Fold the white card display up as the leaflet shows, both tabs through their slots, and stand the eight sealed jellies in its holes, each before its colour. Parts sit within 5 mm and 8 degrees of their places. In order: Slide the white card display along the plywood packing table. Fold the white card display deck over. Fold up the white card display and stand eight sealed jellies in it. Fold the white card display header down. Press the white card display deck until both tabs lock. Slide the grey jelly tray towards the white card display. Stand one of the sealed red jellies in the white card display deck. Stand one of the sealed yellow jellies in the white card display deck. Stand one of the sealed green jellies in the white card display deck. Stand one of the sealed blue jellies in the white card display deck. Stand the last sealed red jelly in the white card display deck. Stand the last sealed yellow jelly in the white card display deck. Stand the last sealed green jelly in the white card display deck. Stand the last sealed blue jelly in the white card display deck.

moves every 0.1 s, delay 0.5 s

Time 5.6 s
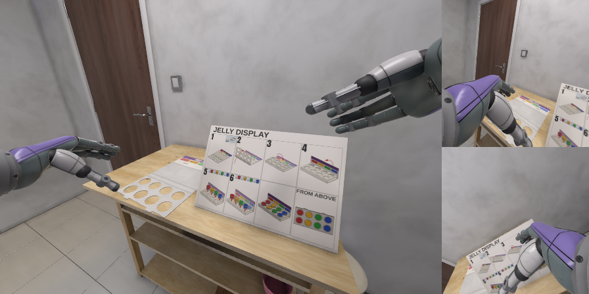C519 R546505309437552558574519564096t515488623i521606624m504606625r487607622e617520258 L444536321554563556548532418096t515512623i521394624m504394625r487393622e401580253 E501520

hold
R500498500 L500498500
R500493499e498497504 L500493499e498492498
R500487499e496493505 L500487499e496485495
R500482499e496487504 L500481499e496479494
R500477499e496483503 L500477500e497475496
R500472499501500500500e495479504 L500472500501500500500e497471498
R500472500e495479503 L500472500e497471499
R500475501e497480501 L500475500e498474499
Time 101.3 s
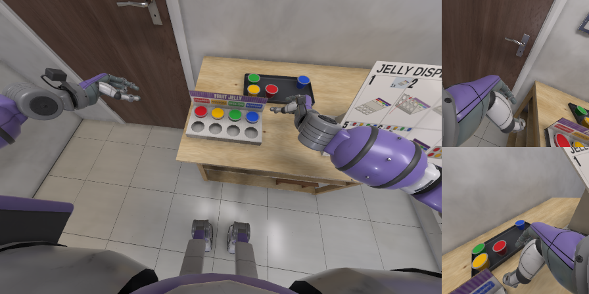C564 R561602349452564561579501562043t515507624i515587626m506544575r490540566e615561252 L433588344576561522534492406022t515479624i515427625m507457574r490459566e379533245 E503565

hold
hold
hold
hold
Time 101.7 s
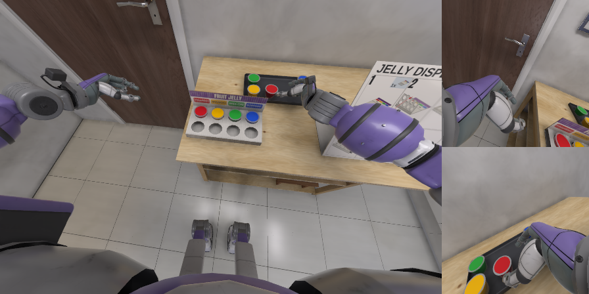C564 R568603365447562558574500567043t515507624i515587626m506544575r490540566e613561258 L433589344576561522534492406022t515479624i515427625m507457574r490459566e379533245 E503565

hold
R499501500
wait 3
R490508510
R481516520
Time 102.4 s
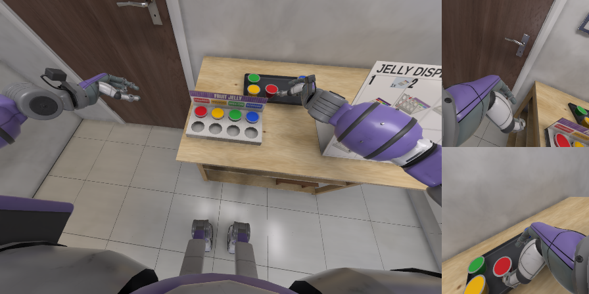C564 R567603365447562558574500567043t515507624i515587626m506544575r490540566e613561258 L433588344576561522534492406022t515479624i515427625m507457574r490459566e379533245 E503565

R480519521
R487517515
R493515508
R496513504
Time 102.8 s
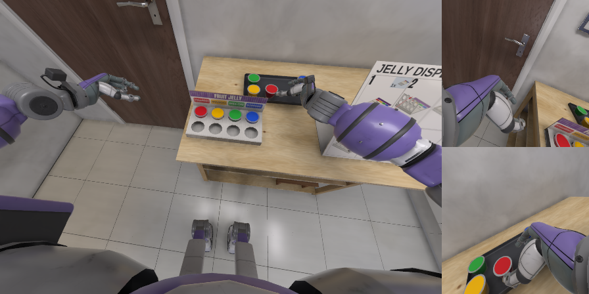C564 R566605367447562558574500567043t515507624i515587626m506544575r490540566e611562259 L433588344576561522534492406022t515479624i515427625m507457574r490459566e379533245 E503565

R498508502
hold
hold
Rt500503500i500498500
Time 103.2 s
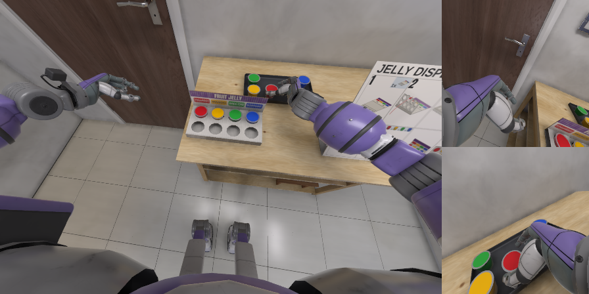C564 R560612373447562558574500568043t515507624i515587626m506544575r490540566e603568265 L433589344576561522534492406022t515479624i515427625m507457574r490459566e379533245 E503565

Rt500509500i500492500
Rt500512500i500489500
Rt500511500i500489500
Rt500509500i500495500
Rt501500500m500500499
Rt501504499i501492499m500500497r500500498
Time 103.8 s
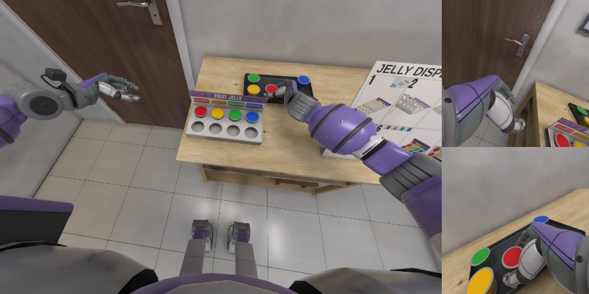C564 R559614374447562558574500567041t515508624i515586626m506544575r490540566e602569265 L433588344576561522534492406022t515479624i515427625m507457574r490459566e379533245 E503565

Rt501509499i502487498r500500497
Ri501489498m500500497r500500497
R500500500t500513498i501488498m500500497r500500497
Rt500514498m500500497r500500497
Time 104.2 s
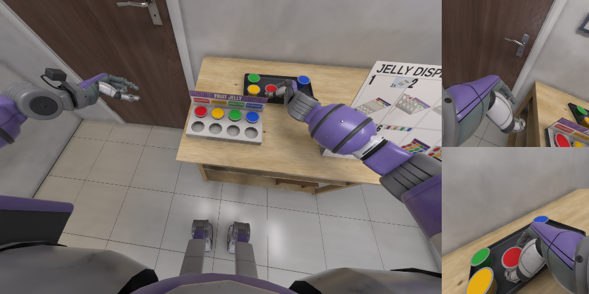C564 R559614374447562558574500567030t515516625i514579626m506544574r490540566e602569265 L433589344576561522534492406022t515479624i515427625m507457574r490459566e379533245 E503565

Rm500500497r500500497
Rt501512498m500500497r500500497
hold
Rm500500497r500501497
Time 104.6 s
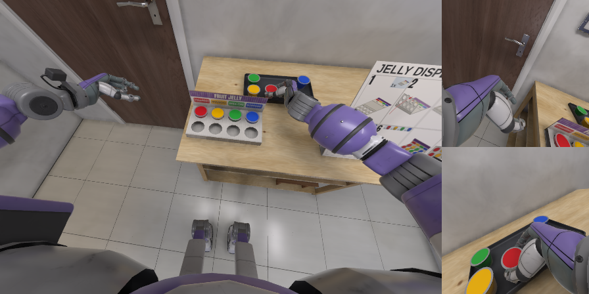C564 R559614374447562558574500567030t515515625i515576625m507544570r490540563e602569265 L433589344576561522534492406022t515479624i515427625m507457574r490459566e379533245 E503565

hold
R501499500m500500497
Rm500501498r500501499
hold
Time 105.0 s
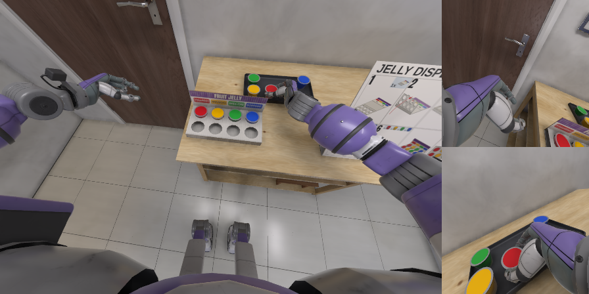C564 R559614374447562558574500567029t515515624i515576625m507544567r490540559e602569265 L433589344576561522534492406022t515479624i515427625m507457574r490459566e379533245 E503565

hold
R500482501r500501499e508488503
R498464500
R490456494
R479461487
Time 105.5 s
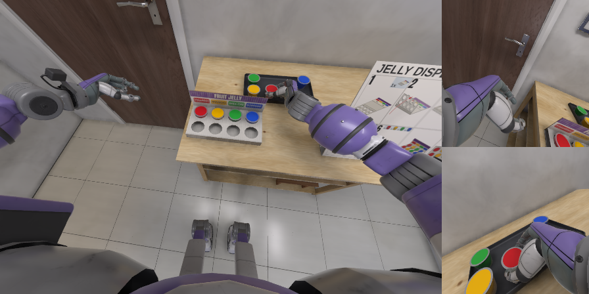C564 R559614374447562558574500567030t515515624i515576625m507545563r490542557e602569265 L433589344576561522534492406022t515479624i515427625m507457574r490459566e379533245 E503565

R468464481e502493504
R460467477
R456472475499500500500
R454476474
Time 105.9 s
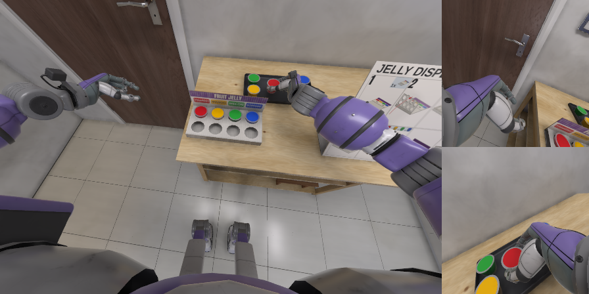C564 R558602373447562558574500567030t515515624i515576625m507545563r490543556e606564266 L433589344576561522534492406022t515479624i515427625m507457574r490459566e379533245 E503565

R452482472e480509514
R450489471e475512515
R449495471500500499500e470516515
R449500471e465519514
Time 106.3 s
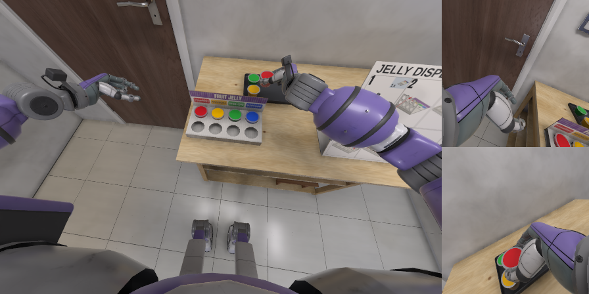C564 R543589364448563558574500567030t515515624i515576625m507545563r490543556e605563268 L433589344576561522534492406022t515479624i515427625m507457574r490459566e379533245 E503565

R448502470e461519512
R451506471e460518509
R453512472499500500500e460519505
R455521473e460520500
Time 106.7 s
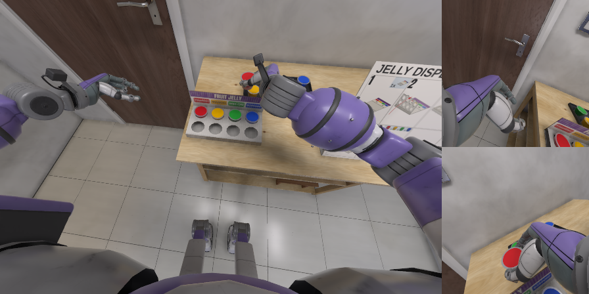C564 R523584352448563558574500567030t515516624i515576625m507545563r490543556e595568274 L433589344576561522534492406022t515479624i515427625m507457574r490459566e379533245 E503565

R457527475e463519495
R459532476e465518491
R467530481e472514490
R476526485e480511491
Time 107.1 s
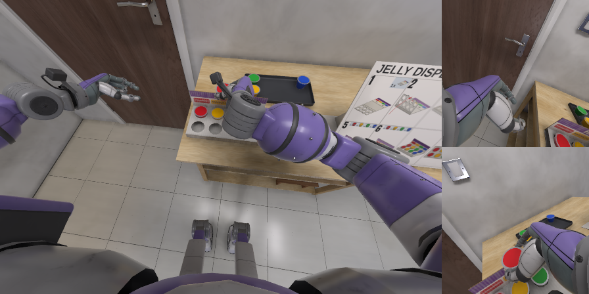C564 R502586340448564557574500567030t515516624i515576625m507545563r490543556e578576278 L433589344576561522534492406022t515479624i515427625m507457574r490459566e379533245 E503565

R487520492e490507494
R496515497
R500507500
hold
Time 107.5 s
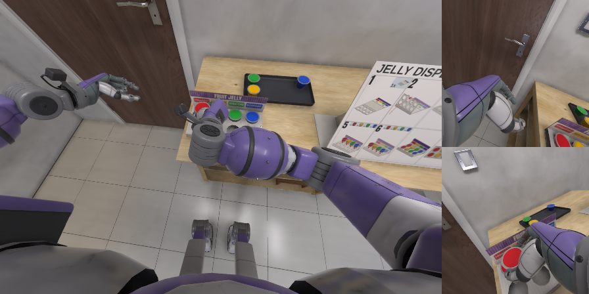C564 R486598330449564557574500567030t515516624i515576625m507545563r490543556e564584275 L433589344576561522534492406022t515479624i515427625m507457574r490459566e379533245 E503565

hold
R501507500
R501515500
R501519500
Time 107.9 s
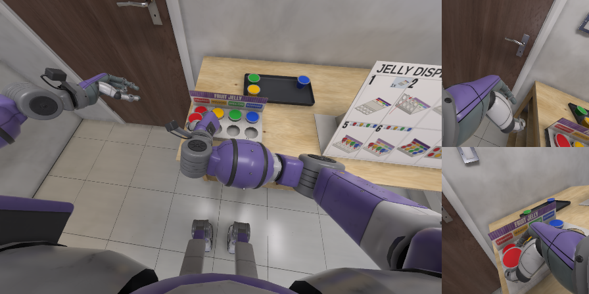C564 R483605328449564557574500567030t515516624i515576625m507545563r490543556e561586273 L433588344576561522534492406022t515479624i515427625m507457574r490459566e379533245 E503565

R500517501
R500514501
R500511500t501510499i501491499e501500500
Rt500503500i500497500
Rt500499500i500501500
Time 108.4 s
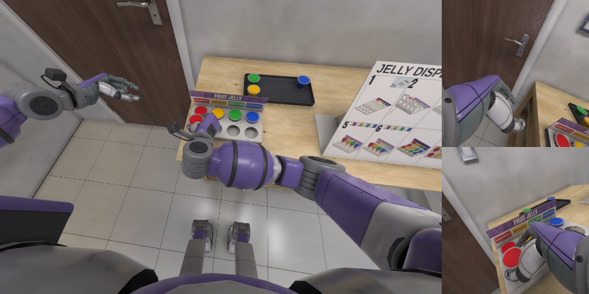C564 R483608328449564557574500567030t515516624i515576625m507545563r490543556e562587271 L433589344576561522534492406022t515479624i515427625m507457574r490459566e379533245 E503565

Rt499499500i500501500
Rt499498500i500502500
Rt499497500i500502500
Rt499494500i500506500m500500502r500499502
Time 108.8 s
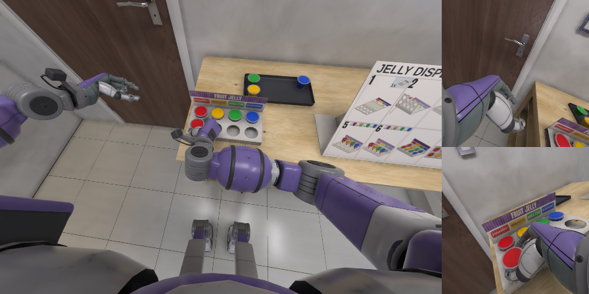C564 R483614329448564557574500567030t515515624i515576625m507545563r490543556e562587271 L433588344576561522534492406022t515479624i515427625m507457574r490459566e379533245 E503565

Rt499494500i500506500m500499505r500499505
Rt499495500i500506500m500500506r500499505
Rt499496500i500502500m500500506r500499505
Ri501500500m500500506r500499505
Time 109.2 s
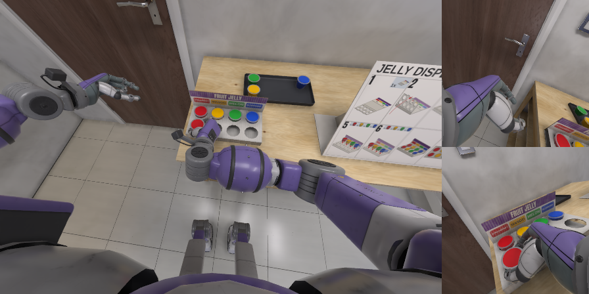C564 R483614329448564557574500567033t516514624i515578625m507545563r490543556e562587271 L433588344576561522534492406022t515479624i515427625m507457574r490459566e379533245 E503565

R500499500i500499500r500499505
R499498500t498500500i500499500m500499503
Rt499501500
R500499500t500501500i500501500
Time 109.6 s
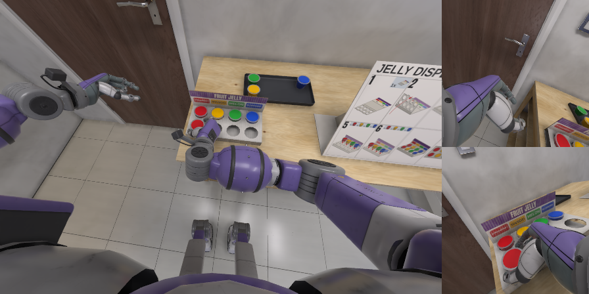C564 R483614329448564557574500567040t516509624i515585625m507544568r490542560e562587271 L433588344576561522534492406022t515479624i515427625m507457574r490459566e379533245 E503565

Rt501500500i500502500
hold
Ri500502500
Rt500499500i500501500
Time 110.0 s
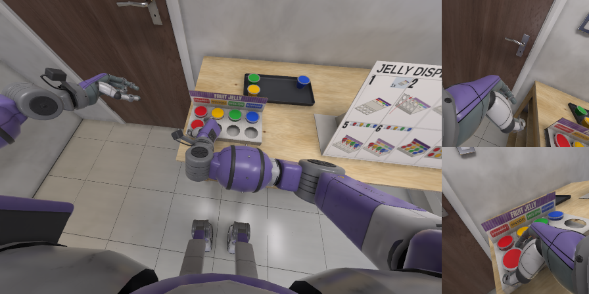C564 R483613328448564557574500567042t514507624i515584625m507544574r490540566e562587271 L433588344576561522534492406022t515479624i515427625m507457574r490459566e379533245 E503565

R500497499
R503484497
R507471495
R517464499500499500500e518490508
R528465507500497500500e530485510
R538470518500496500500e541481508
R544477526500495500500e548478505
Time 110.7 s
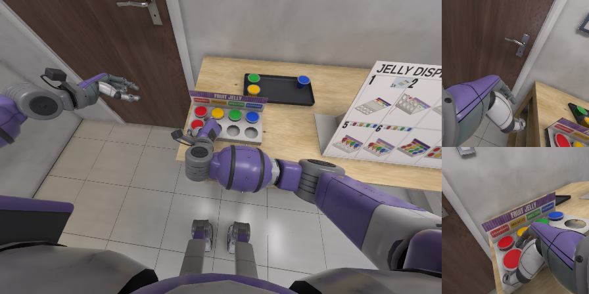C564 R483612328448564557574500567043t515507624i515586625m507543574r490540566e562587271 L433588344576561522534492406022t515479624i515427625m507457574r490459566e379533245 E503565

R547481531501495500500e551474501
R548485532501494500500e550472496
R548490532500494501500e548472492
R550495533500494501500e545471488
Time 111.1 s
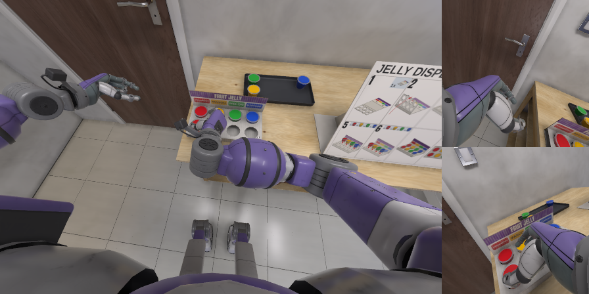C564 R492598329447564556572500569043t515507624i515586625m507543574r490540566e573582274 L433589344576561522534492406022t515479624i515427625m507457574r490459566e379533245 E503565

R551499533500494500500e539472486
R550500533501494500500e533473487
R546505530501495501500e526478489
R541510527500495501500
